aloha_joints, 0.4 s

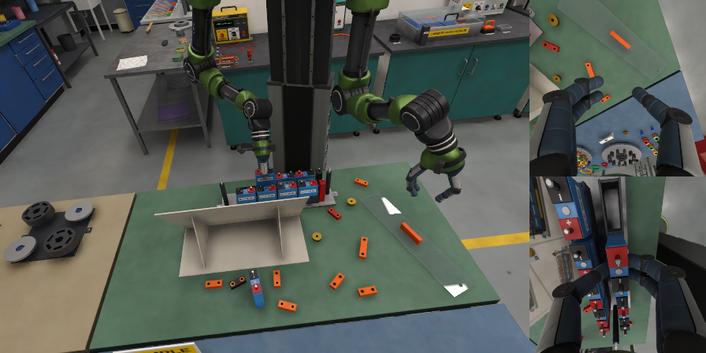R joints -58 -34 123 -25 -59 -137, 226 -59 131, -3 -1 -100, -93 -37 4, 19, tips 0 -17 144, 12 19 146, -12 19 146. L joints 32 -11 130 -25 -86 -145, 344 438 266, 1 0 -100, 30 95 0, 40, tips 0 29 145, 12 -28 147, -12 -28 147. Torso joints 813. Base. Camera 967 227 859, -68 -26 -69, -29 95 -7
[0.554, -0.196, 2.264, -0.432, -1.502, -2.522, 0.32, 0.000, 0.029, 0.145, 0.012, -0.028, 0.147, -0.012, -0.028, 0.147, -1.009, -0.592, 2.141, -0.435, -1.029, -2.389, 0.15, 0.000, -0.017, 0.144, 0.012, 0.019, 0.146, -0.012, 0.019, 0.146, 0.813, 0.000, 0.000, 0.000]

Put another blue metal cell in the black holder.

[0.309, -0.178, 2.233, -0.616, -1.612, -2.060, 0.33, 0.000, 0.030, 0.145, 0.012, -0.028, 0.147, -0.012, -0.028, 0.147, -1.008, -0.578, 2.057, -0.454, -0.966, -2.355, 0.04, 0.000, 0.008, 0.132, 0.012, -0.006, 0.135, -0.012, -0.004, 0.135, 0.813, 0.000, 0.000, 0.000]
